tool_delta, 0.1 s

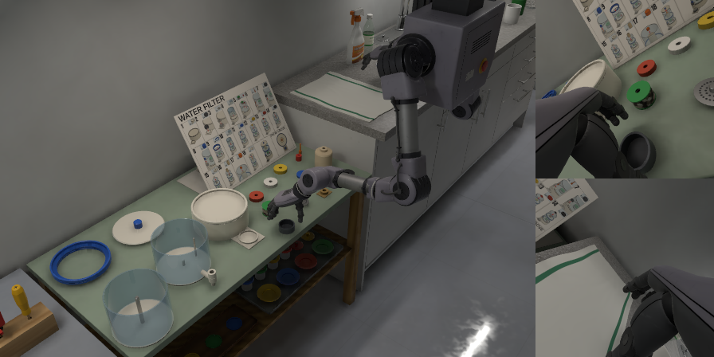R 425 930 2097, 2 95 31, -78 -18 60, 96, tips 15 -12 123, 26 105 124, 5 106 125, -16 106 122, -40 102 103. L 37 1189 1482, 1 100 0, 90 -1 -44, 79, tips 15 0 124, 25 -94 125, 5 -94 125, -15 -95 122, -38 -94 107. Base. Camera 1245, -2 57 82, 100 3 0

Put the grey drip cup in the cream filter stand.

R499500500500500500500 L494499503501500500501t500500500i500500500m500501500r500500500l499500500 B500500500
